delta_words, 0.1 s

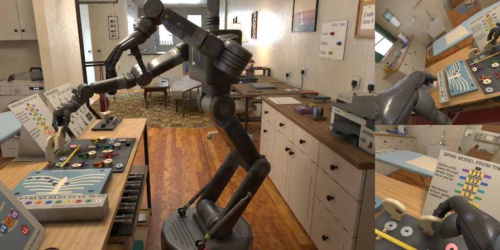R -603 413 1400, 1 90 -43, -100 -1 -4, 4, tips 15 37 124, 24 56 125, 6 56 125, -10 40 60, -21 39 54. L -208 112 1071, 0 100 -1, 95 0 31, 96, tips 15 12 123, 21 -106 124, 4 -106 125, -13 -107 122, -28 -104 102. Base. Camera 1297, 0 27 96, 100 2 0

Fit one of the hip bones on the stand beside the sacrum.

R up 1 near 2 tipaway 0 close 4t503525490i497489496m499488494r500500499l500501498 L right 0 B500500500
